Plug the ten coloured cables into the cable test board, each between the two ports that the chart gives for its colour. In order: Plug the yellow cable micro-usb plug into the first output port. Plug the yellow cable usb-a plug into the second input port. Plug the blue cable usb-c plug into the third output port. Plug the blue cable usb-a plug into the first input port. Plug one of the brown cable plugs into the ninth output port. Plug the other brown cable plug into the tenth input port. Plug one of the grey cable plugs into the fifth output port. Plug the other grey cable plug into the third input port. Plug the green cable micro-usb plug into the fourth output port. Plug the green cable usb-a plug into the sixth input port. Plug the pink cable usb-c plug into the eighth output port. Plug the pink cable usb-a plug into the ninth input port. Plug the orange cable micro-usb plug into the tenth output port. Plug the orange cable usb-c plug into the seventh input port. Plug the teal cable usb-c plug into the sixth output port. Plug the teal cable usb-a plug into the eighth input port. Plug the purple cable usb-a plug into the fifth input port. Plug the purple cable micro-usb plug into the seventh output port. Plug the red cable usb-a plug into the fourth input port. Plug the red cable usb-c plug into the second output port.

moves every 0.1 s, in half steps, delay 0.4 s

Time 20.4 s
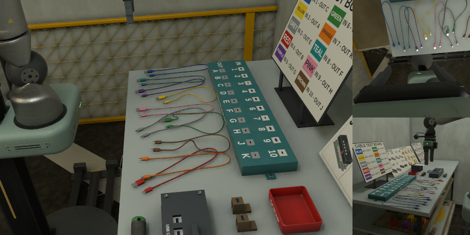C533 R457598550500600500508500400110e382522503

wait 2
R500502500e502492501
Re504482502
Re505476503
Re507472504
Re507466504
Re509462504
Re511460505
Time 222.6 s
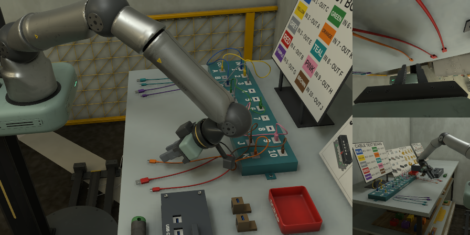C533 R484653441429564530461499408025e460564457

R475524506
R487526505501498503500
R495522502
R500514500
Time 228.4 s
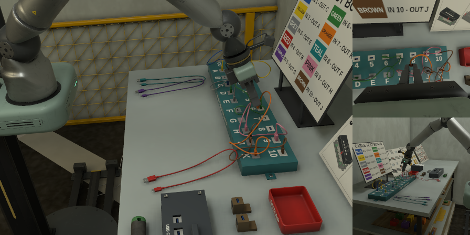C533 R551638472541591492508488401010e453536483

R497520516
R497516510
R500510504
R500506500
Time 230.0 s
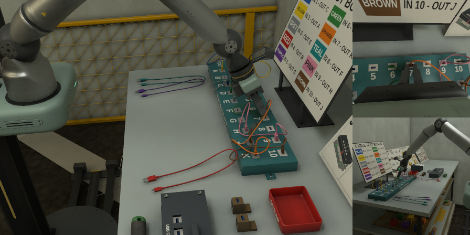C533 R555650480545589491509486401010e459541489

R497502505502500492500
R496502507505498489500
R495504506509498487500
R494504504513498482500
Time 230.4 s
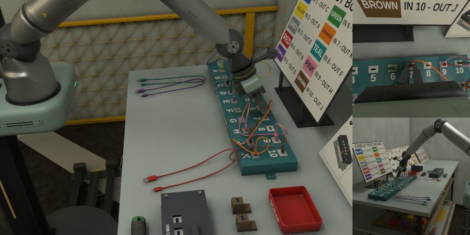C533 R556650480545589491509486401010e459541489

R494506504516498481500
R496510500516500490500
R498510499514500498500
R499514497509500504500
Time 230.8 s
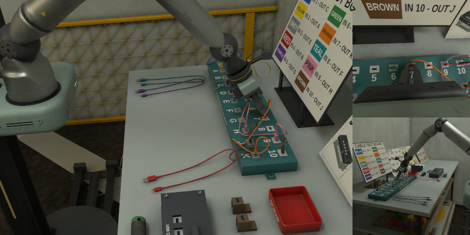C533 R555650481556583496508490401010e457539486

R501518498
R501522498499500506500
R501524498499500506500
hold
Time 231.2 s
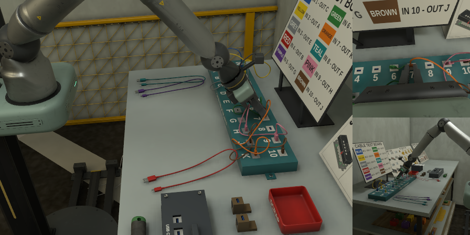C533 R555651480560580504508500400010e455541476

hold
hold
hold
hold
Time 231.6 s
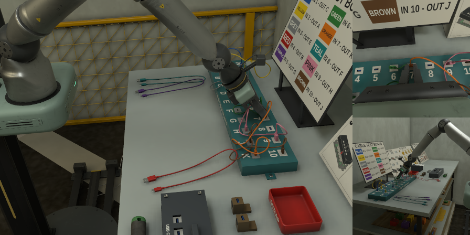C533 R555652480559580504508499400010e456542476

R498512499
R500508500501500503500
R500502500500500500500
R500498500501500498500
hold
R500496500
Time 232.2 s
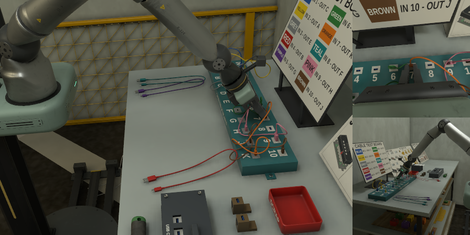C533 R555652480559580504508500400010e456542476

hold
hold
hold
R500498500498500499515
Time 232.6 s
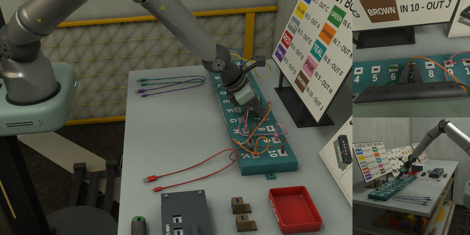C533 R555652480559580505508500400010e456542476

R500500500
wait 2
R496494498
R492482498
R487462500
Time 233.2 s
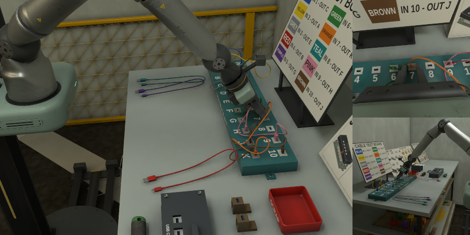C533 R556652480560580504508499400025e456541477

R481448502502500501500
R470444512501500507500
R456446525498500517500
R443450548498500528500
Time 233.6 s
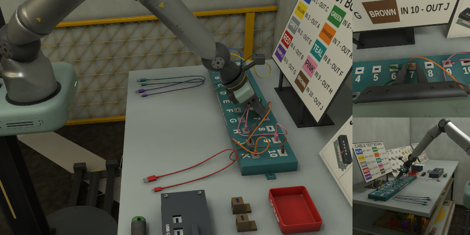C533 R554647480560580504508499400025e453538476

R431458564498500537500
R422462573497500543500e473468540
R417466579497500547500
R414476580496500549500
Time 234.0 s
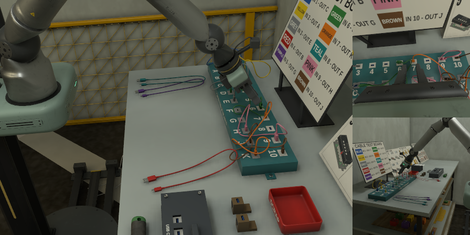C533 R546637484553585504508499400025e445528481

R414490585496498549500
R410510587497500552500
R405526589496500554500
R404534591495500555500
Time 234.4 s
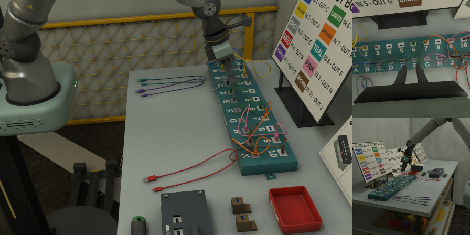C533 R529629500523597501508500400025e440522490

R404538591498500555500
R408540588498500555500
R409542585497500552500
R416548581497500547500
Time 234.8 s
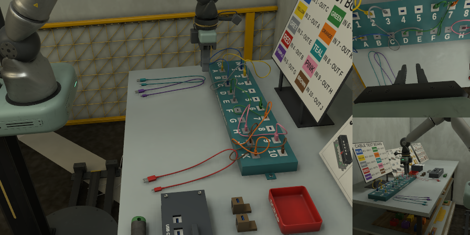C533 R506632521480598498508499400025e446526498

R423552576496500545500
R432554567496500540500
R443552557499500533500e543570526
R458540540499500524500
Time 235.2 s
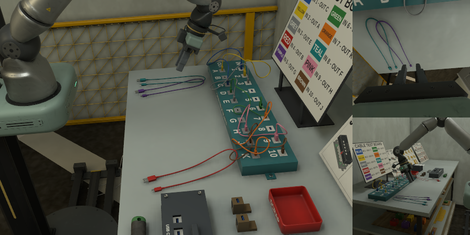C533 R486641540445583495508500400025e457537507

R475526523499500515500
R488510512
R496502503
hold
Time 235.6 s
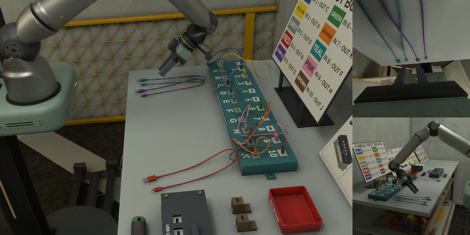C533 R475651551427568494509500400025e466552514

hold
hold
R489504499500500504500
R474510498499498506500
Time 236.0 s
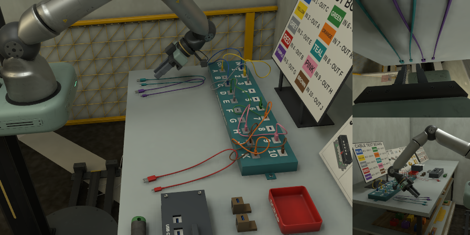C533 R472654554424564493509500400025e467554515

R459516498500498509500
R450520498499498511500
R462524497500498509500
R479524498500498504500
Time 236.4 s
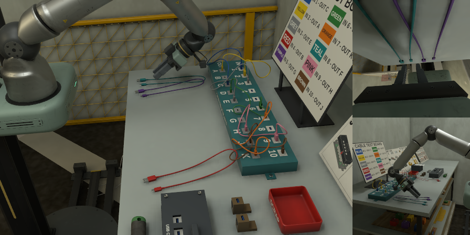C533 R470655553422562493509500400025e467554515

R492518498
R497512501499500502500
hold
hold
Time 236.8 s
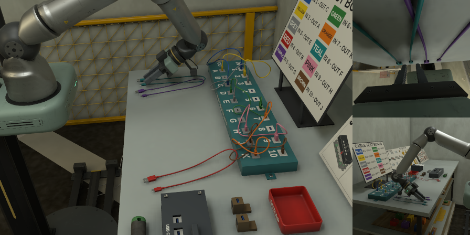C533 R462659553419558491511500401025e468557516

hold
R500502500501500498475
hold
R500502500500500500500
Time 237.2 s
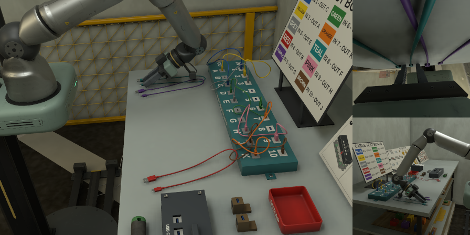C533 R461661553418557491511500401025e469558516

hold
hold
hold
R499492502
R502480501501500498500
